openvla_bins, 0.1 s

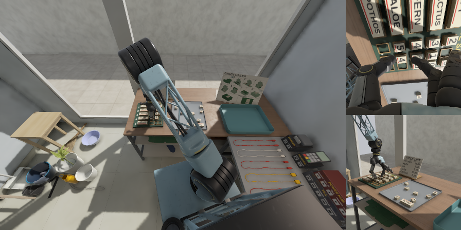R -177 -7 1073, 0 60 80, 14 -80 59, 40, tips 0 -32 176, 30 118 163, 0 31 179, -30 122 159. Camera 908, 0 -62 -78

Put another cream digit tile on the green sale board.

146 123 132 128 144 148 67 128 128 128 128 130 126 128 128 128 128 129 127
